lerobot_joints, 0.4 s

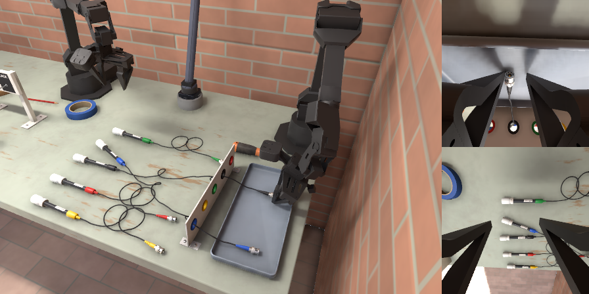R joints 58 20 66 0 98 56, 291 -94 207, -5 -7 -100, -4 100 -6, 66. L joints -11 8 127 31 54 -121, 370 441 21, 0 -43 -91, 100 0 0, 30. Camera 935 519 628, -72 -30 -62, -38 92 0
{"right_j1.pos": 58.3, "right_j2.pos": 19.9, "right_j3.pos": 66.2, "right_j4.pos": 0.3, "right_j5.pos": 98.5, "right_j6.pos": 56.3, "right_grip.pos": 100, "left_j1.pos": -10.5, "left_j2.pos": 8.2, "left_j3.pos": 126.6, "left_j4.pos": 31.0, "left_j5.pos": 54.2, "left_j6.pos": -120.8, "left_grip.pos": 45}

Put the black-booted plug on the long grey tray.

{"right_j1.pos": 58.3, "right_j2.pos": 19.9, "right_j3.pos": 66.2, "right_j4.pos": 0.3, "right_j5.pos": 98.5, "right_j6.pos": 56.3, "right_grip.pos": 100, "left_j1.pos": -10.5, "left_j2.pos": 7.1, "left_j3.pos": 126.1, "left_j4.pos": 30.1, "left_j5.pos": 56.1, "left_j6.pos": -119.4, "left_grip.pos": 56}
